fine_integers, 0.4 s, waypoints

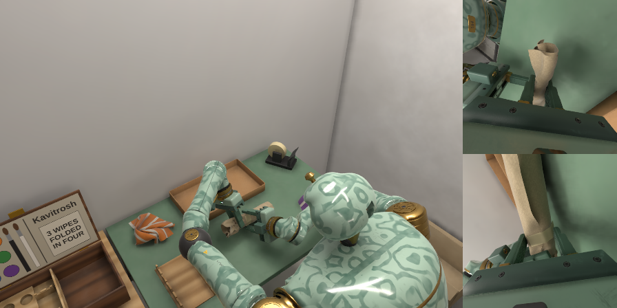R 537 -11 62, 89 21 -41, -44 15 -88, 53. L 538 28 67, -46 -11 -88, 86 20 -47, 20. Base. Camera -163 510 1087, 64 -43 -64, -58 -81 -4
53725,-1077,6175,-14428,14729,-6858,5308,53816,2808,6750,-17342,-21870,5527,1954,0,0,0

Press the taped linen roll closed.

54120,-1086,5679,-14427,14721,-6859,4503,53819,2810,6768,-17342,-21896,5546,1680,15,1,-3
